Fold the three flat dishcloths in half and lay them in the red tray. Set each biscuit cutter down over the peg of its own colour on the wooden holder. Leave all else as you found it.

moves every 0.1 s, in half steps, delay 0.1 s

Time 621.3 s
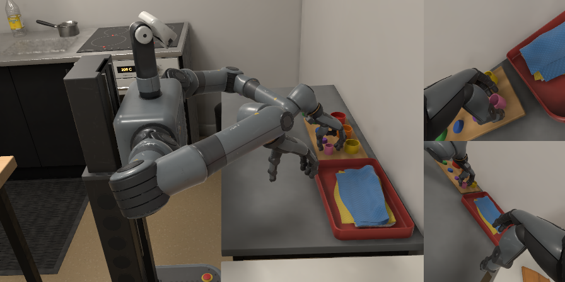C530 R541659478500600500595500532080t516499624i528595625m506595624r483595621e459611404 L591694561500600500400500493040t517481624i526425625m506425625r487460566e508654630

Lr500500501
Lr500500501
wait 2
L500492500
L500486500
L500478500
L500474500
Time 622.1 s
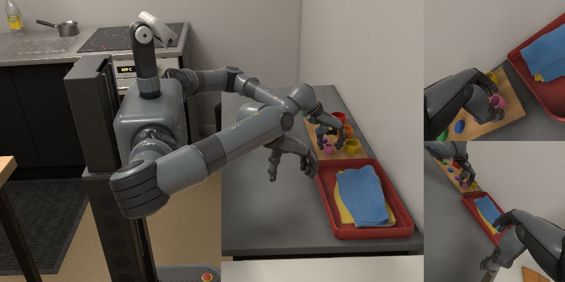C530 R541659478500600500595500532080t516499624i528595625m506595624r483595621e459611404 L591692561500600500400500493040t517481624i526425625m506425625r487460567e508653630

L500470500
L498468500
L495464509
L491460520500498500500
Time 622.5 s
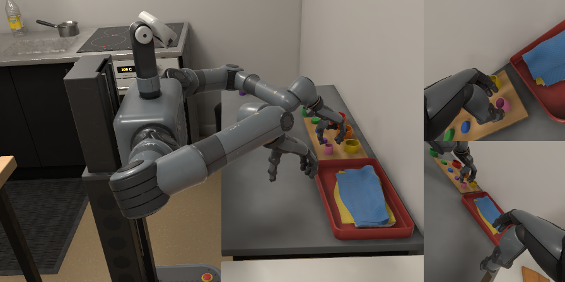C530 R541659478500600500595500532080t516499624i528595625m506595624r483595621e459611404 L590684562500600500400500493040t517481624i526425625m506425625r487460567e509651631

L483466533
L479472542500496500500i500499500
L476484549500496502500
L476492553500494502500t500501500m500499500
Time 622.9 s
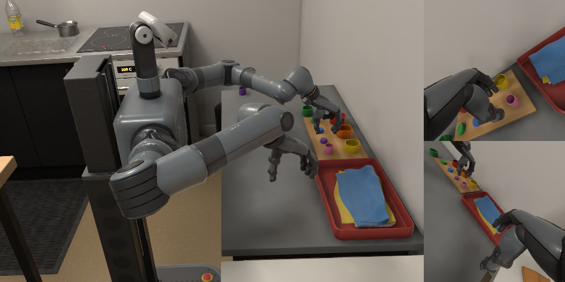C530 R541659478500600500595500532080t516499624i528595625m506595624r483595621e459611404 L587678569500600500400500490040t517481624i526425625m506425625r487460567e503647637

L473496557500494500500e452478538
L470496562500494500500i500499500
L467494568502494500500t500501500m500499500
L465496571500494500500t500501500m500499500
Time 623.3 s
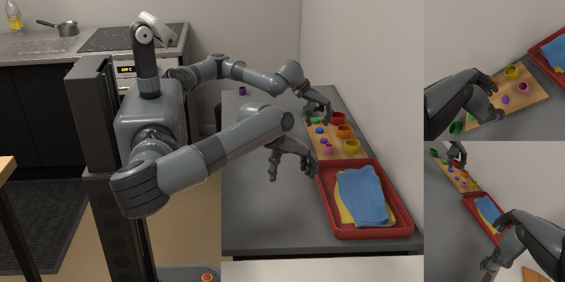C530 R541659478500600500595500532080t516499624i528595625m506595624r483595621e459611404 L580677584500600500401500486042t517482624i526424625m506424625r487460567e492642645

L463496573500494502500
L464498575500492502500t500501500i500499500m500499500
L464498577500492500500t500501500
L462498577500494500500t500502500i500498500m500499500
